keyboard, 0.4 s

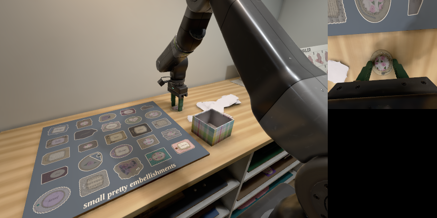R 61 390 720, 0 100 0, -49 0 87, 53. Base. Camera 403, -1 49 87, 100 1 0

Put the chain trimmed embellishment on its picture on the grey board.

> f1 x8
